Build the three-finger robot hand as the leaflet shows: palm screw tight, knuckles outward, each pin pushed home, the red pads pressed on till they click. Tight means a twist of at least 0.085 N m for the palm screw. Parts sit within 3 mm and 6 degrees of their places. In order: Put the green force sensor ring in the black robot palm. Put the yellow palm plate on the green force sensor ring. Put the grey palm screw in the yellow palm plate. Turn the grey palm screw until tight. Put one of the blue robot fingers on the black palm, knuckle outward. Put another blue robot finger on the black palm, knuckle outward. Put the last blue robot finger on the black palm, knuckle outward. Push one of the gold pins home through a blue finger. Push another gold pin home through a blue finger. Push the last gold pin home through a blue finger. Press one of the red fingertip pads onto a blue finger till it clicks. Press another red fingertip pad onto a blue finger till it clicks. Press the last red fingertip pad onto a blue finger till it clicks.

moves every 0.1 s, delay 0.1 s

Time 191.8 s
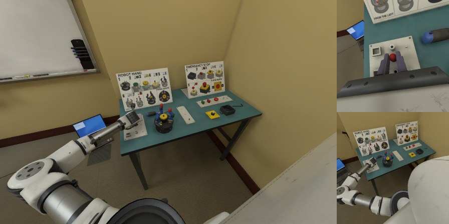C541 R439640398476570568594500533018e409585280 E474541

R532468482500506500500
R538466479500507500500
R541466478500507499500
R543466477500507499500
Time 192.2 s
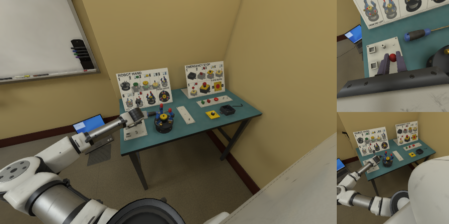C541 R454626390483570570597500524018e408578278 E474541

R544466476500508500500
R544466476499508500500
R543467477499508500500e504476505
R541469479500508500500e506476506
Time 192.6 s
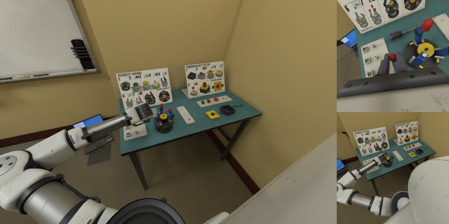C541 R473612380491570571599500513018e409569279 E474541

R537473481500507500500
R529482488500505499500
R520491495500504499500
R511500500
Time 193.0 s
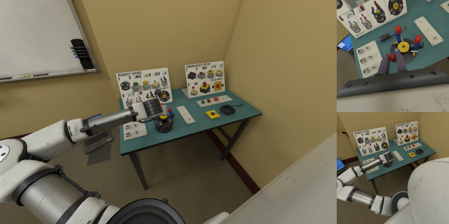C541 R485603374497570571600499505018e411563282 E474541

R504503503
R501503503
R500502501
hold
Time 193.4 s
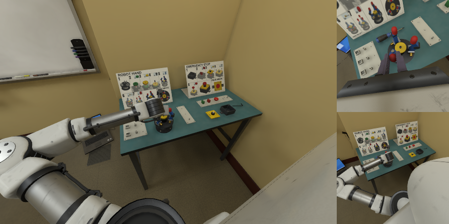C541 R486604375497570571600499504018e411563284 E474541

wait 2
R500500501
R500500502
R500500503
R500501504
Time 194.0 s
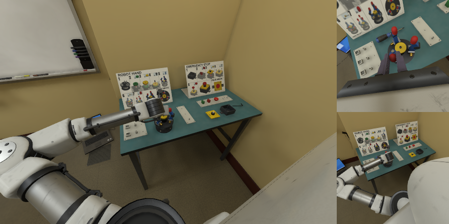C541 R486604375497570571600499504018e411563284 E474541

R500501505500500501500
R499501506
R499501506
R500501505
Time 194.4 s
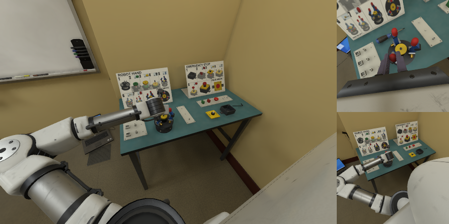C541 R486605377497570571600500504018e412563285 E474541

R500501505501500500500
R500501505
R500501506
R500500506
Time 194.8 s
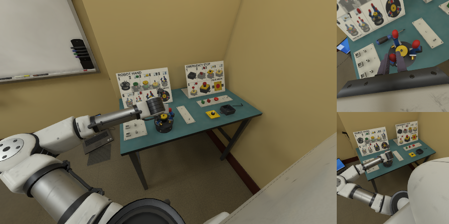C541 R486605380497569572600500504018e413564287 E474541

R500501505
R500502503
R500504502
R500505501
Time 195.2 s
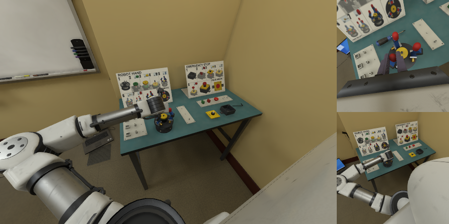C541 R486606381497569572600500504018e413564288 E474541

R500506501
R500506500
R500506500
R500505500
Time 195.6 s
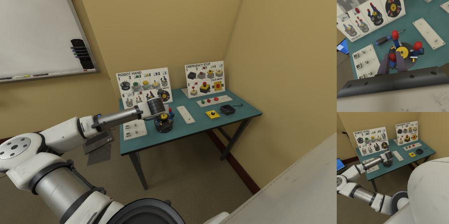C541 R486608382497569572600500504018e413566288 E474541

R500505500
R500505500
R500505500
hold
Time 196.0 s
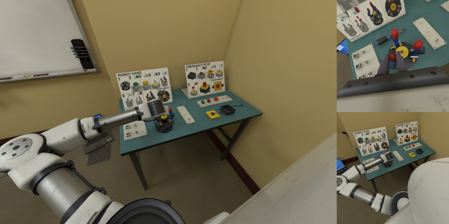C541 R486609382497569573600500504018e413567288 E474541

hold
R500502500
R500499500
R500498501
hold
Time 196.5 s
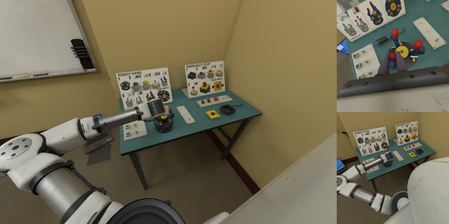C541 R486609381497570572600500504018e413566288 E474541

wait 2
R500500500
R500501500501500500515
R500501500501500500511
R500501500
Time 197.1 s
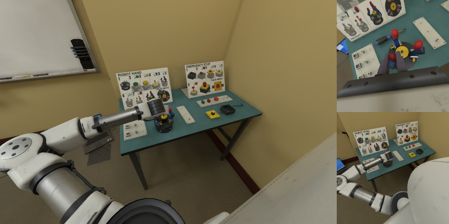C541 R486609382497569572600500504018e413566288 E474541

hold
hold
hold
hold
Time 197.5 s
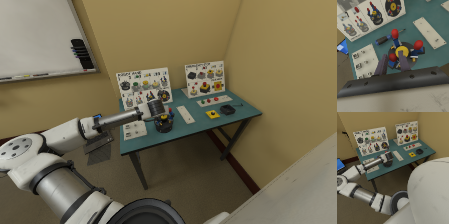C541 R486609382497569572600500504029e413566288 E474541

R500496499
R500490498
R500481494
R501473489500500500540
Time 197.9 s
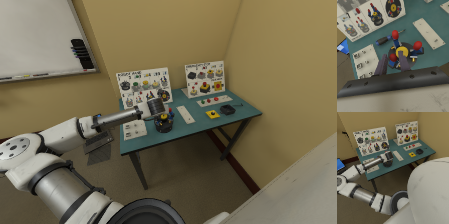C541 R486605380497569572600500504029e413564287 E474541

R501468481
R501466475
R501468472
R501473472e497482481
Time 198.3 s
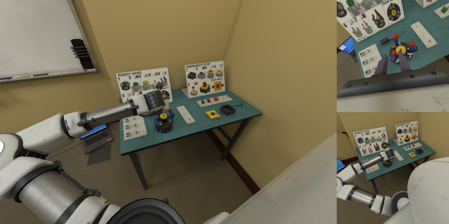C541 R487591371497569572600500504044e411557280 E474541

R501481477
R501488485
R501495493
R500499498
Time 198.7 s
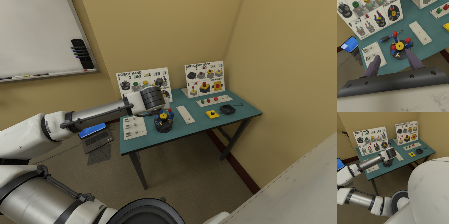C541 R487586364497569572600500504069e411553276 E474541

hold
hold
hold
hold
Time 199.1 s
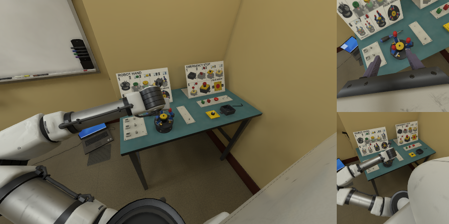C541 R487586364497569572600500504069e411553276 E474541

hold
hold
hold
hold
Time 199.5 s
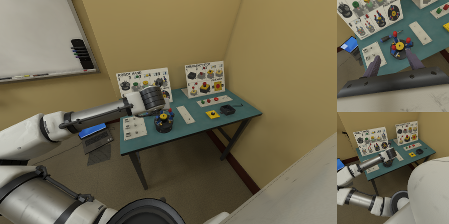C541 R487586364497569572600500504069e411553276 E474541

done
